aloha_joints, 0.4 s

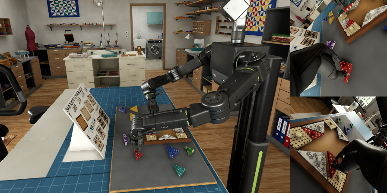R joints 48 35 -63 91 88 -68 -58, 468 -73 60, 0 1 -100, -15 99 1, 3, tips 13 29 105, 13 52 106, 5 37 56, -8 35 50, -18 34 46. L joints 63 36 -78 56 112 -60 -76, 590 206 45, 0 0 -100, -17 99 0, 19, tips 13 -17 105, 12 -60 106, 6 -37 62, -9 -34 56, -18 -33 50. Torso joints 885. Base. Camera 636 1031 597, -9 -94 -33, -99 10 -2
[1.107, 0.632, -1.360, 0.970, 1.950, -1.052, -1.326, 0.24, 0.013, -0.017, 0.105, 0.012, -0.060, 0.106, 0.006, -0.037, 0.062, -0.009, -0.034, 0.056, -0.018, -0.033, 0.050, 0.837, 0.618, -1.097, 1.589, 1.527, -1.179, -1.008, 0.03, 0.013, 0.029, 0.105, 0.013, 0.052, 0.106, 0.005, 0.037, 0.056, -0.008, 0.035, 0.050, -0.018, 0.034, 0.046, 0.885, 0.000, 0.000, 0.000]

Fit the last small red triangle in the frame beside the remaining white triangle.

[1.092, 0.609, -1.357, 0.927, 1.950, -1.054, -1.350, 0.08, 0.013, -0.024, 0.105, 0.013, -0.048, 0.106, 0.006, -0.037, 0.062, -0.009, -0.034, 0.056, -0.018, -0.033, 0.050, 0.817, 0.603, -1.095, 1.552, 1.534, -1.160, -1.017, 0.00, 0.013, 0.034, 0.104, 0.014, 0.047, 0.105, 0.005, 0.037, 0.056, -0.008, 0.035, 0.050, -0.018, 0.034, 0.046, 0.885, 0.000, 0.000, 0.000]
